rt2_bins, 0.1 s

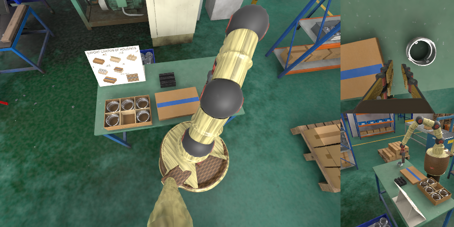R 293 -460 134, 0 2 -100, -60 -80 -2, 22. Base. Camera 21 148 1021, 30 -24 -92, -62 -78 0

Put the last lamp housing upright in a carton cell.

0 117 112 128 127 129 120 212 128 128 128
